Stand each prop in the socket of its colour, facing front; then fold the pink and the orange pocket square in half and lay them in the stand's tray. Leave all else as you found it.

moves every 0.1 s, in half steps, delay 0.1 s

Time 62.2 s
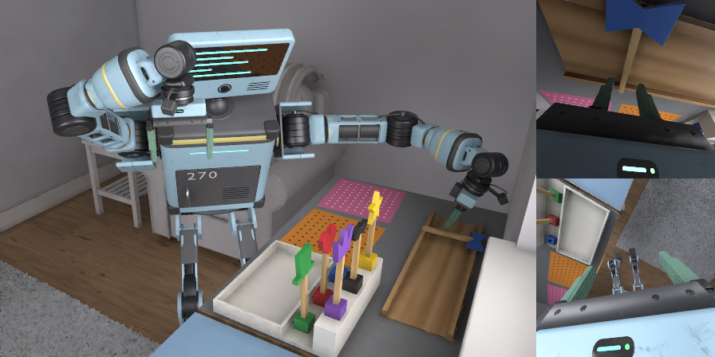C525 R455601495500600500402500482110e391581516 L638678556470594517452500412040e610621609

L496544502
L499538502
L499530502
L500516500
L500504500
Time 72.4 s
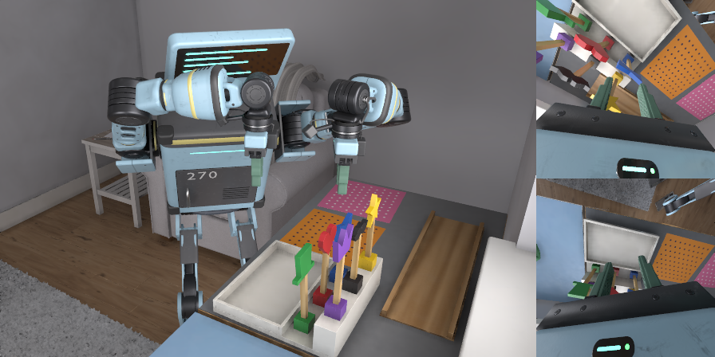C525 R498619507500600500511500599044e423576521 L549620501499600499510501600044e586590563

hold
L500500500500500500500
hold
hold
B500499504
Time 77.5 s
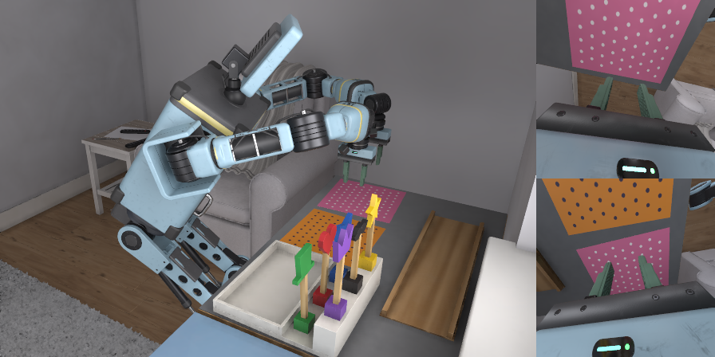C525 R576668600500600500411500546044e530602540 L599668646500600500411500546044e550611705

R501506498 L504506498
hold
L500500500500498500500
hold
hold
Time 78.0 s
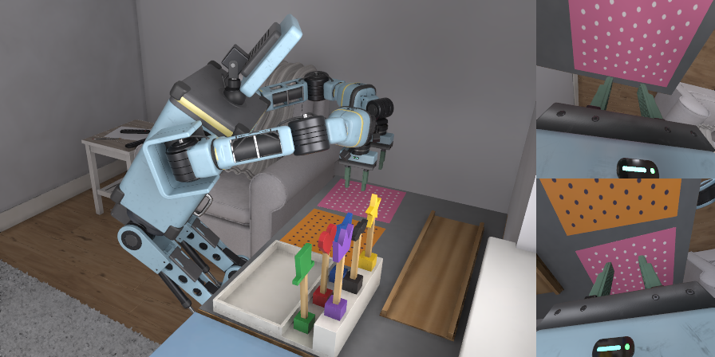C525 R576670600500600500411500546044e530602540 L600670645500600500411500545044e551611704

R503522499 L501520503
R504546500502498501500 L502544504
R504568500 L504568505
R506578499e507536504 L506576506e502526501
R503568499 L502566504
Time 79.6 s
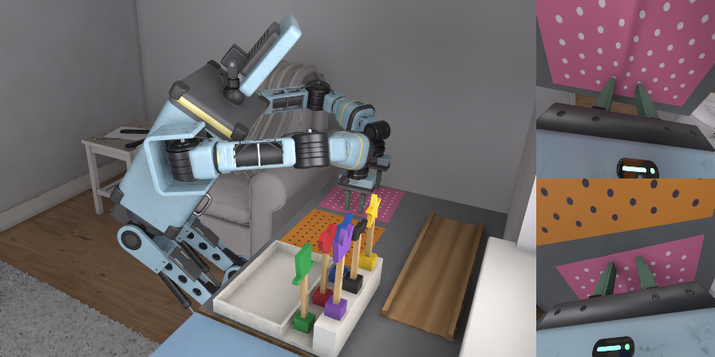C525 R578691599501600501410500545028e533614541 L600691647500600500411501545027e552621704

R500512500500500500490 L503510499500500500490
R499512502499500502490 L502510501500500500490
R500508500501500503490 L502508501500500500490
R501506498502500501491 L503504499500500500491
R500502500503500499492 L501502498499500502494
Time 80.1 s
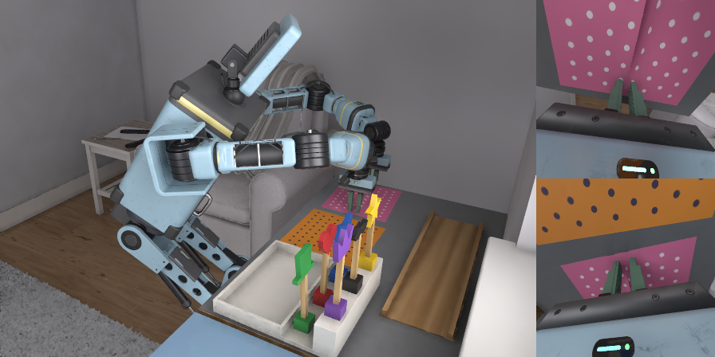C525 R578691599500600501411500545010e533614541 L601691647500600500411500545008e552621704

R498500503503500499495 L498500499
L500500500499500502495
hold
R500500500
hold
R500498500 L500498500
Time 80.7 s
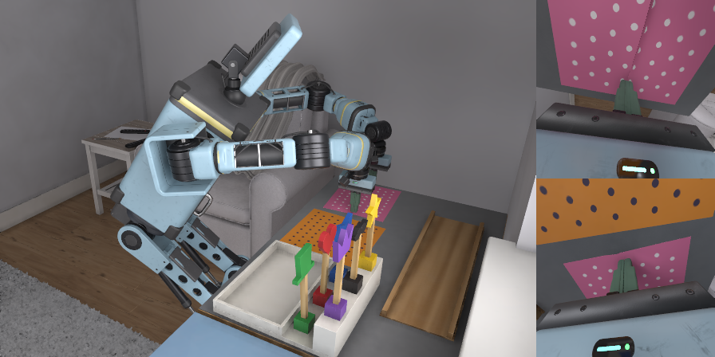C525 R578691600501600502411500545000e533614540 L601691647499600499411500545000e552621704

R501488498499500502500 L503488499501500498500
R501480498497500501528 L503478499502500497528
R501486498 L500484500
hold
hold
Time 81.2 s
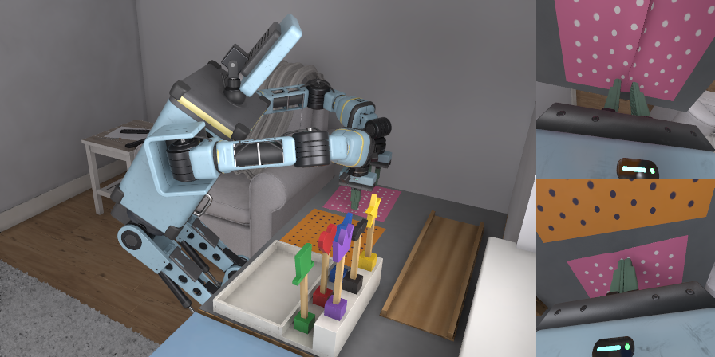C525 R578688599500600501411500545000e532612541 L601688647501600500411501545028e552619704

R500500500
L500500500
hold
hold
hold
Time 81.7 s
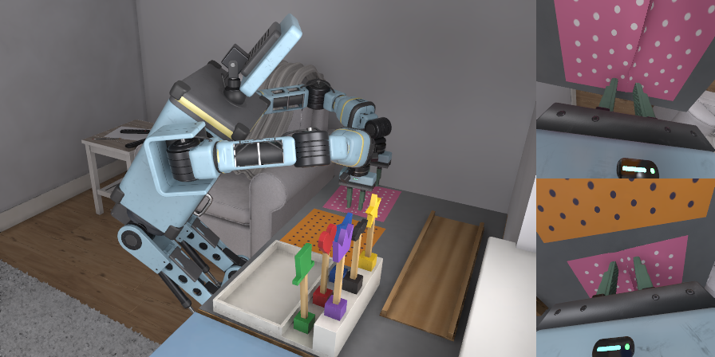C525 R578688599500600501411500545028e532612541 L601688647500600500411501545028e552619704

hold
R501510498 L502510501502500501500
R501518498499502502500 L502520501
R500518500 L500520500
R500514500500500500508 L500514500499502502508
R500508500
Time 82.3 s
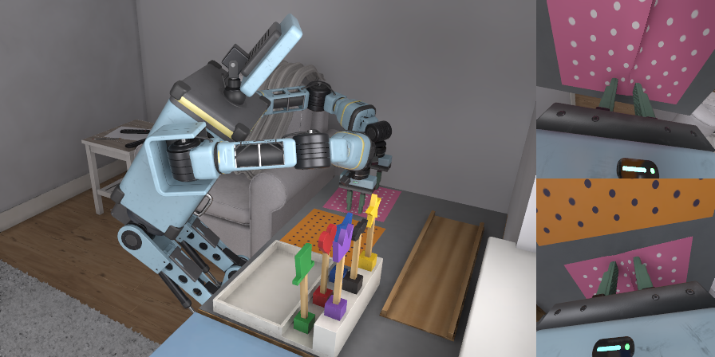C525 R578691599500600500411500545032e533614541 L601691647500600500411499546032e552621704

L501508498500500500500
hold
R504508498499500502519 L503508499500500500519
R504506498
R504506498500500500500 L503506499
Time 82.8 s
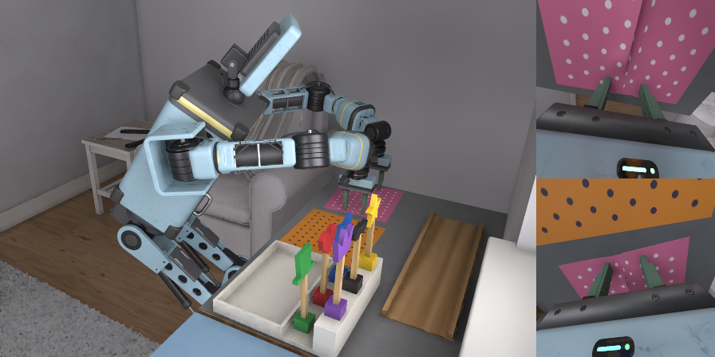C525 R577691600500600500411500545053e533614542 L601691647500600500411500546053e552621704

hold
R505506496500500500517 L503506499502500501518
hold
R502508497 L503508499
hold
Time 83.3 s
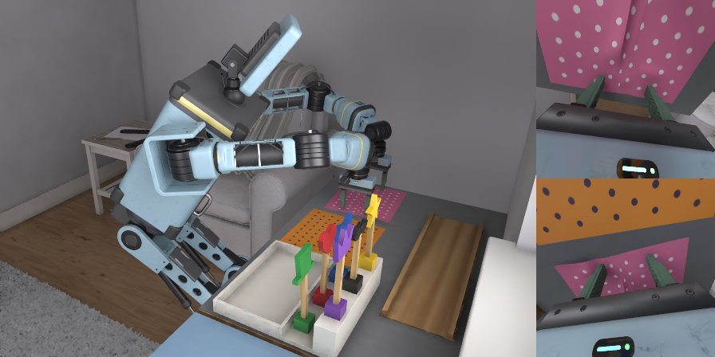C525 R578691599500600500411500545070e533614541 L601691647500600500411500546070e552621703

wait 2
R504492498499500502491 L503492499499500502491
R508480495 L508480498e500482496
R513486494 L513486494e507490485
R514504492 L515504491e510504480
R509520494 L510520495502500501500
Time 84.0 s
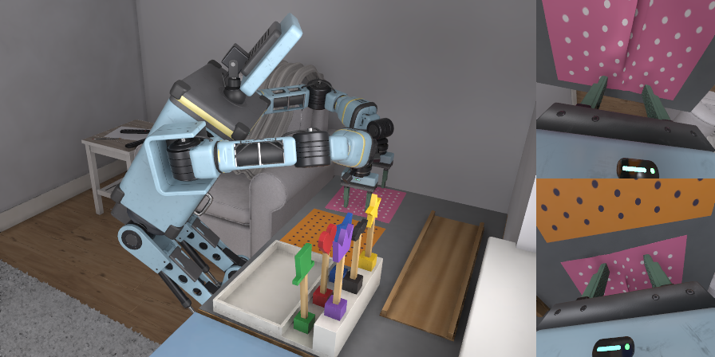C525 R580689598499600499411500545061e533614542 L603689646500600500411500546061e553620701

R504520498 L507520497
R500514500 L500514500
hold
R499510502502500501500 L499510502
hold
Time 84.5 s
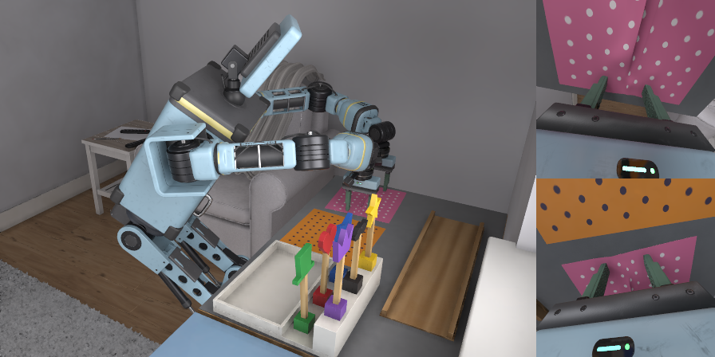C525 R581691598500600500411500545061e533615542 L604691645500600500411500546061e553621700

hold
R499512502499500502490 L499512502502500501490
R499512502499500502490 L499512502502500501490
R500512500502500501490 L499512502501500503490
R500510500502500501490 L499510502501500503490
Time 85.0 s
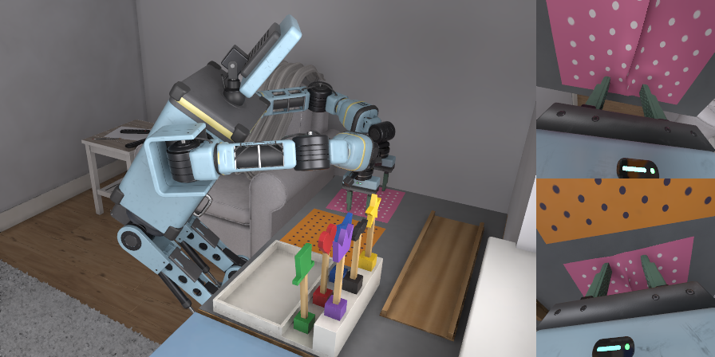C525 R581691598500600500411500545044e533615542 L604691645500600500411500546045e553621700

R498512499499500502490 L499512502502500501490
R497512501499500502490 L498512503502500501490
R497512501500500500490 L498512503501500503490
R500510500502500501490 L499510502501500503490
R501508498501500503490 L498508503502500501490
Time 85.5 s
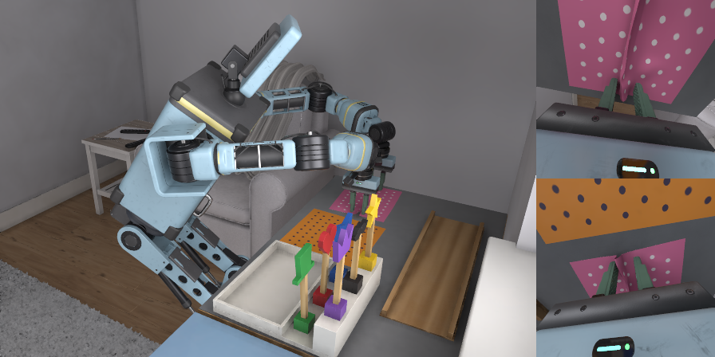C525 R580691598500600500411500545025e533615541 L604691645500600500411500546026e553621700

R501506498499500502490 L498506503502500501490
R496502502500500500491 L498502503499500502490
R498500503503500499492 L497500501499500502492
hold
R500500500500500500495 L500500500499500502495
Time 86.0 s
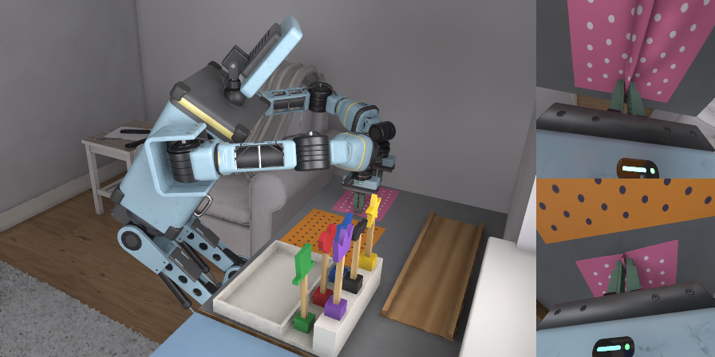C525 R581691598500600501411500545005e533615541 L604691645500600499411500546007e553621701

R500500500500500500500
hold
hold
hold
R500496500e500490504 L500496500
R500476500499500497500 L500476500499500497500
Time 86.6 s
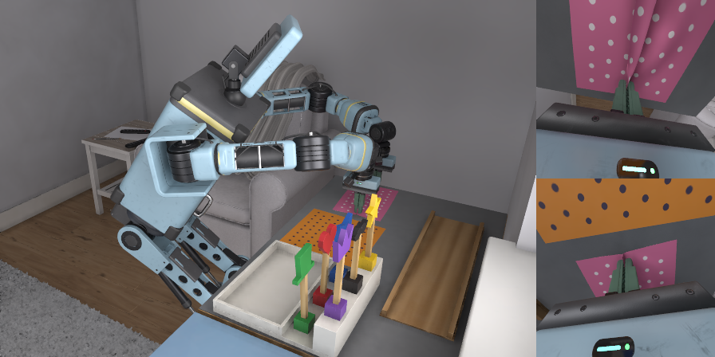C525 R581691598500600501411500545002e533615541 L604691645499600499411500546002e553621701

R500452500499500494500 L500452500498500496500
R499430502498500492500 L498430499495500492500
R499418502496500491500 L499418497495500492500e488460519
R502412501496500491500 L500412500495500492500e489460514
R499410497498500492500 L498412496494500491500e485460517
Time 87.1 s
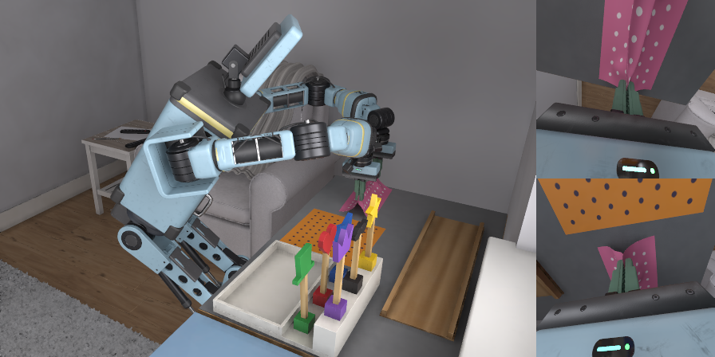C525 R581674598507600499411507545002e530602540 L604674645505600496411506545002e551613705

R495414485497496489500 L489416484492496490500
R488422467496494488500 L476422466493494489500
R482440442495490485500 L459440444495490485500
R473466422495486485500e464460414 L446466427497486486500
R469482410497484486500e457468403 L440482418497484486500
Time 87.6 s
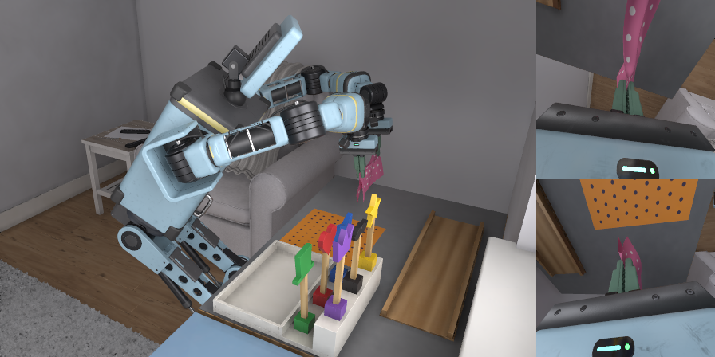C525 R577654589519598496410519539002e523589526 L597654636516598490410519539002e548604706

R468488407497482486500e450476401 L438488414495484485500
R467492409497482486500e447488404 L437492416495484485500
R467490409497484486500e446508401 L437490416495484485500
R467490409497484486500e443526399 L437490416497482486500
R467490409497484486500e439540401 L438490417497482486500
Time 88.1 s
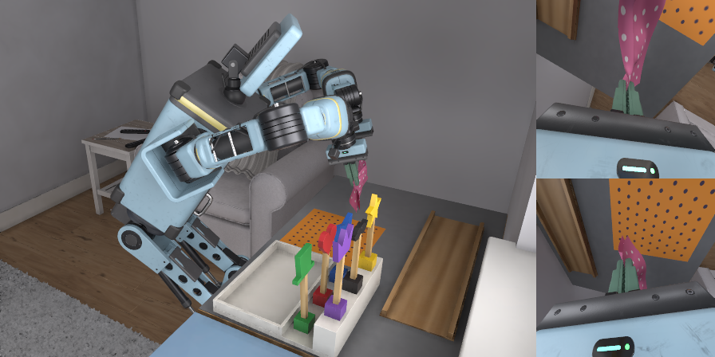C525 R568651564533594498409533524002e507588498 L580651613532594491409533524002e551596691

R469490410495484485500e433544407 L437490419495484485500
R469488410495484485500e422534417 L437490419495484485500
R467490412496484488500e413532423 L439490420497484486500
R470490418496484488500e419546433 L443490425496484488500
R477494434497488489500e429546447 L455492439496486491500
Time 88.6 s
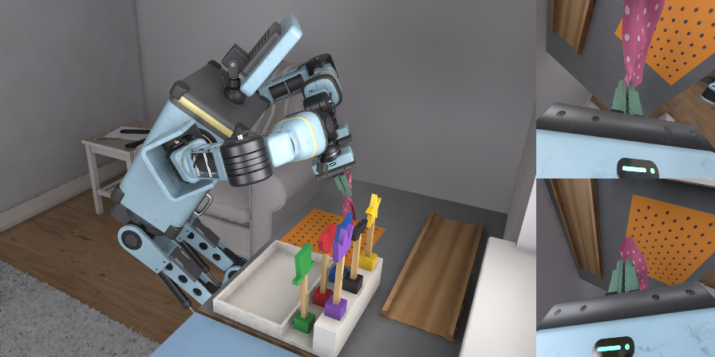C525 R558648540546589501411546508002e486600476 L562648590545589494411545509002e550588666

R483496455498492492500 L469494459498492492500
R492496479 L484498481498496496500
hold
hold
hold
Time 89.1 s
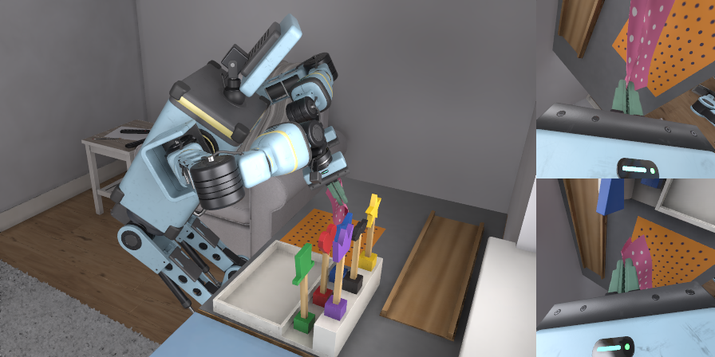C525 R555647532550587502413550503002e479604472 L556647583549587495413549503002e549586659

hold
L500500500501500498500
R500500500
hold
hold
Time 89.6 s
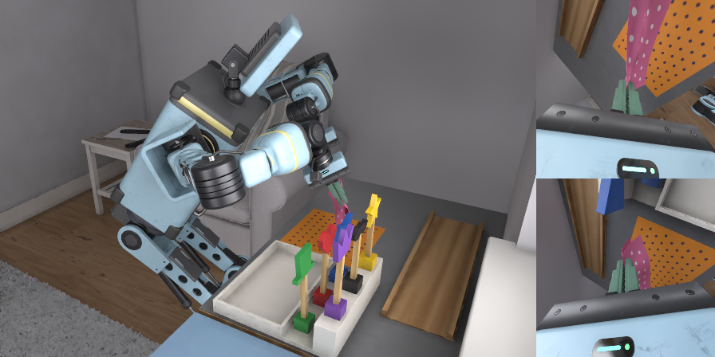C525 R555647531550587502413550503002e479604472 L556647583550587495413550503002e549586659

hold
hold
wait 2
B500499496
B500497485
B500493470
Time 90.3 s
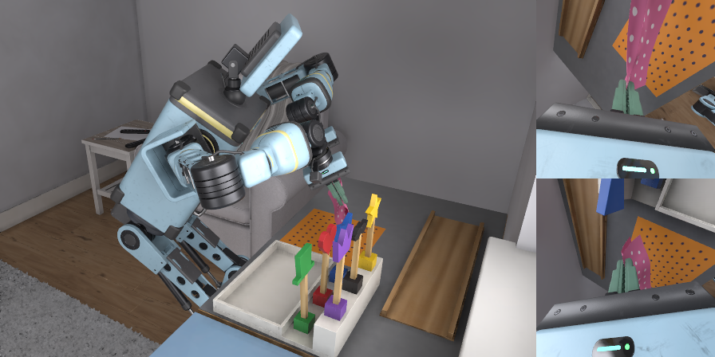C525 R554647530550587501413550504002e476603471 L556647582550587494413550504002e549586656

B500490455
B500487444
B499485436
B499484430
B499484428
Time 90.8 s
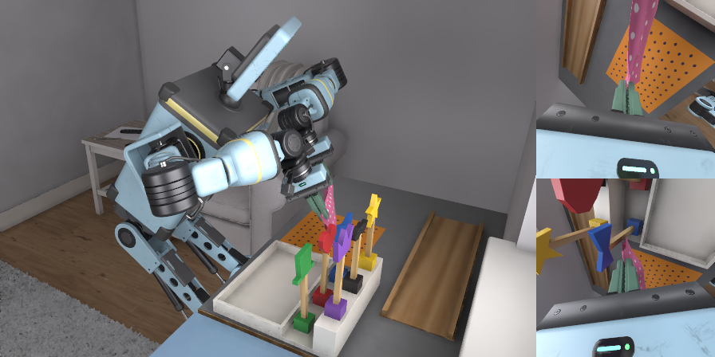C525 R534647504549587492416550521002e442604460 L546647554547587485416550521002e554586625

B499485431
B500486436
B500487444
B500490456
B500493469
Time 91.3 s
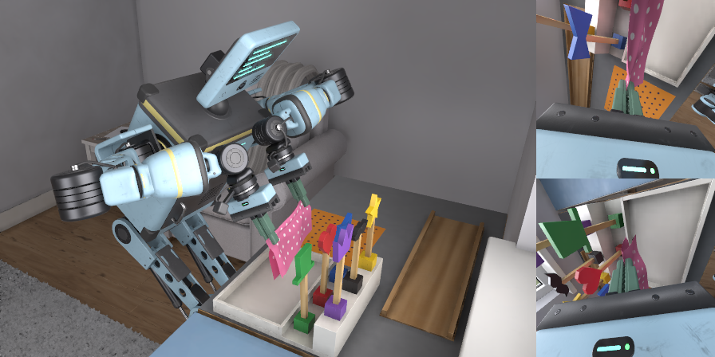C525 R503647477546587480423550540002e405604457 L526647523543587474423550540002e552586593

B500496483
hold
hold
hold
hold
